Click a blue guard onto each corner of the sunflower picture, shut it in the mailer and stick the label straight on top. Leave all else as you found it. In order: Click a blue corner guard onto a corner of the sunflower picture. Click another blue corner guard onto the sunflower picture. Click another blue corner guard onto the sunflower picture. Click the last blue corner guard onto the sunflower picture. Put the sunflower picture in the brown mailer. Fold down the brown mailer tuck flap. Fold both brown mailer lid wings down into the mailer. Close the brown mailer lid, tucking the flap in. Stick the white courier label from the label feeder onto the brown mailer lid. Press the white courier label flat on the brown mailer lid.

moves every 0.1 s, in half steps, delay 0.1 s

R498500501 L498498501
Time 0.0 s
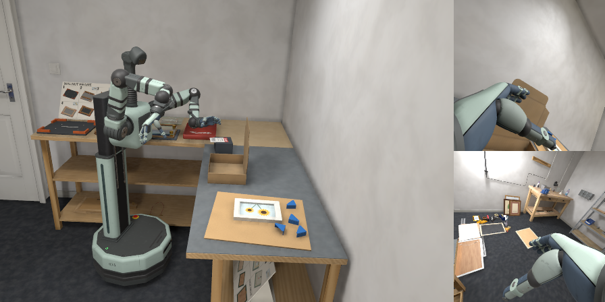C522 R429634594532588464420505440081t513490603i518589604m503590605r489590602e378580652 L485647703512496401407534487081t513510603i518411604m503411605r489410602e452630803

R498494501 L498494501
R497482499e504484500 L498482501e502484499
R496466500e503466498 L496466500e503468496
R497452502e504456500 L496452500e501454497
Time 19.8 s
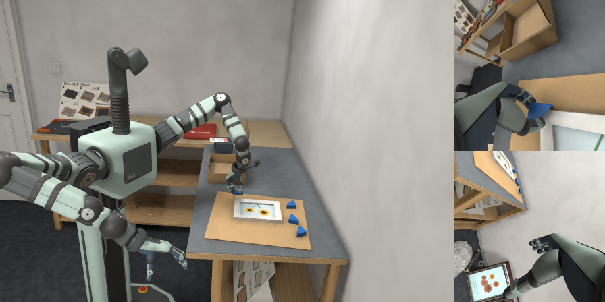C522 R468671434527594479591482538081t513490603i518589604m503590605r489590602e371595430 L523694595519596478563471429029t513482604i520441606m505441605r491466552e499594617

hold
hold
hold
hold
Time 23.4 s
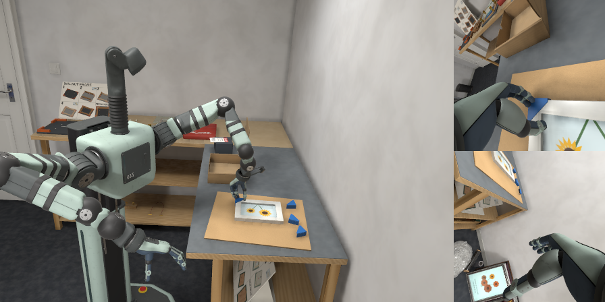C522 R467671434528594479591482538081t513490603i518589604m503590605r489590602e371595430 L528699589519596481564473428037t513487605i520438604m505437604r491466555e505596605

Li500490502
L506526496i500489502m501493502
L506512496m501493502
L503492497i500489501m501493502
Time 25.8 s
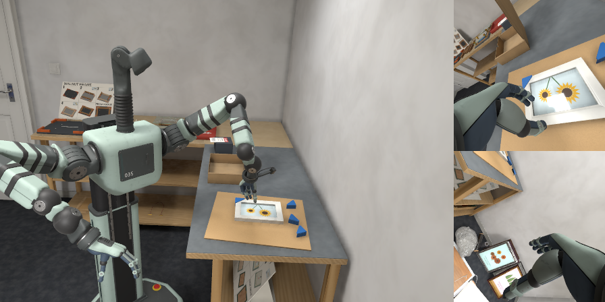C522 R431671428519594471598482506081t513490603i518589604m503590605r489590602e338595457 L539682554524596484535476409040t513487605i520434605m505434605r491466555e516586576

B498515440
B498512451
B498509464
B499505479
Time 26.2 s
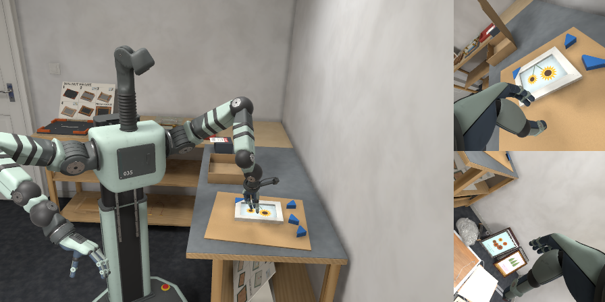C522 R414671430514594468598482491081t513490603i518589604m503590605r489590602e326595472 L540682538522596481521477405040t513487605i520434605m505434605r491466555e521586563

hold
hold
hold
hold
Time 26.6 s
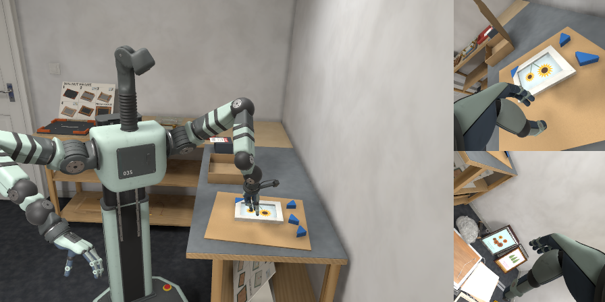C522 R413671429514594468598482490081t513490603i518589604m503590605r489590602e326595473 L540682536521596481519477405040t513487605i520434605m505434605r491466555e521586562

hold
E501500
E516500
E542500
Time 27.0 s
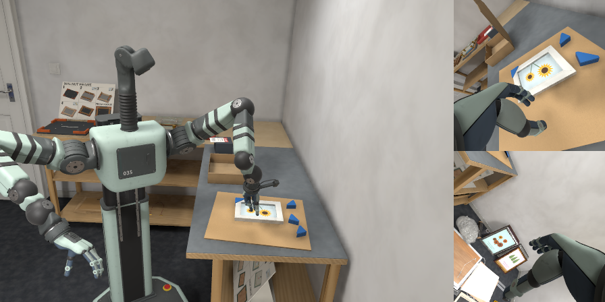C522 R413671430514594468598482490081t513490603i518589604m503590605r489590602e326595473 L540682536522596481519476405040t513487605i520434605m505434605r491466555e521586562

E568500
E577500
E562500
hold
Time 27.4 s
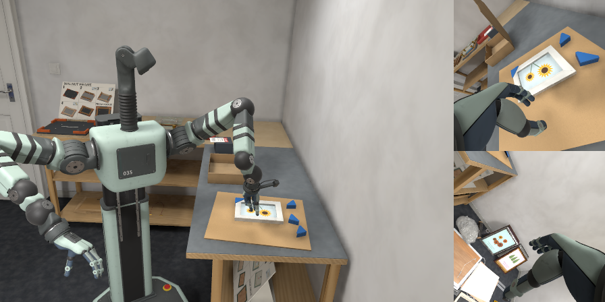C522 R413671430514594468598482490081t513490603i518589604m503590605r489590602e326595473 L540682536522596481519476405040t513487605i520434605m505434605r491466555e521586562

hold
hold
hold
hold
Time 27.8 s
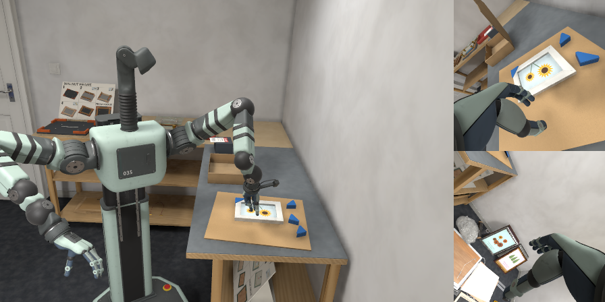C522 R413671430514594468598482490081t513490603i518589604m503590605r489590602e326595473 L540682536521596481519476405040t513487605i520434605m505434605r491466555e521586562

hold
L501500502500502498500t500501500i500499500
L514502501505518495500t500504500i500496500m500496500
L529506501513536491500t500508500i500492500m500493500
L543510500518554484500m500493500
L551512500521566481500
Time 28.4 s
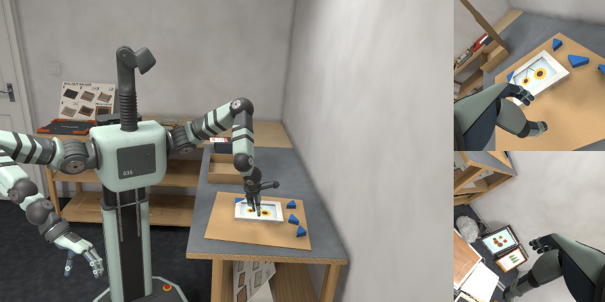C522 R413671430514594468598482490081t513490603i518589604m503590605r489590602e326595473 L544683536523596483501482402050t513491605i520429605m505429605r491466555e519585556

L555512501524572479500
L557512502526574480500
L559512502526574480500
L561512503523574481500
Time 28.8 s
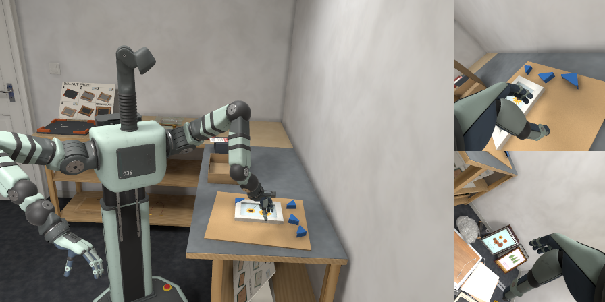C522 R413671430514594468598482490081t513490603i518589604m503590605r489590602e326595473 L556686536528595487450503413056t513495605i520427605m505427605r491466555e516587548

L562510501523574483500
L562508501524574487500
L564506501524576494500
L563504503523576499500
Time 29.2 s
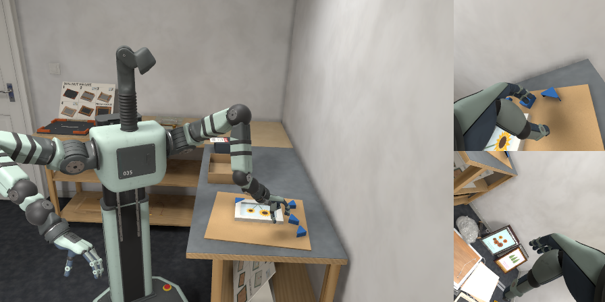C522 R413671430514594468598482490081t513490603i518589604m503590605r489590602e326595473 L569688535530595488414521454056t513495605i520427605m505427605r491466555e519588551

L561506503522572510500e520488577
L559508502522568520500e517492572
L558510498520566534500e517504558
L552514497520562542500
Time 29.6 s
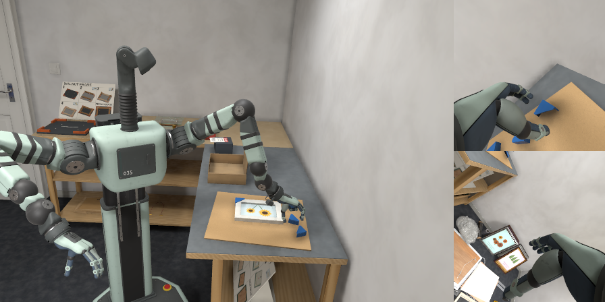C522 R413670430514594468598482490081t513490603i518589604m503590605r489590602e326595473 L581691536515599493401515505056t513495605i520426605m505427605r491466555e523587565

L544514497517552539500
L533512498515540531500
L516506500508524518500
hold
